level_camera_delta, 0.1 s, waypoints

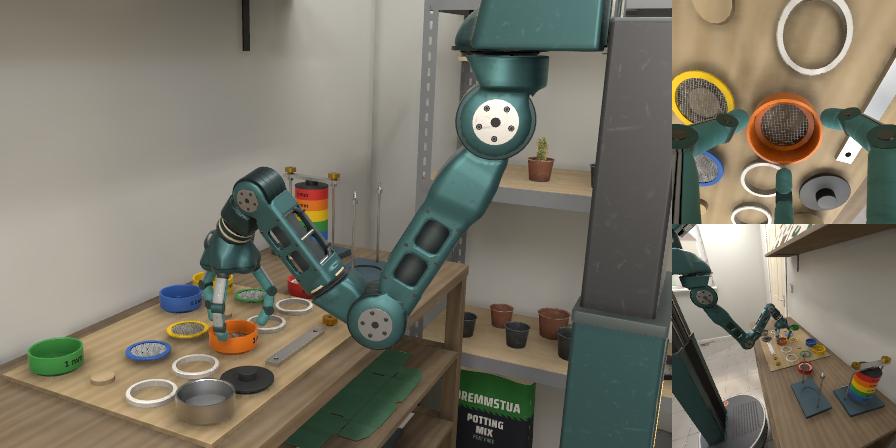R -167 454 1104, 0 100 0, 76 0 -65, 80, tips 0 -48 152, 42 25 152, -42 24 153. Base. Camera 509, 0 25 97, 100 -2 0

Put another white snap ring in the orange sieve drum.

R498493498499501501502t500499500i501501500m499501500 B500500500
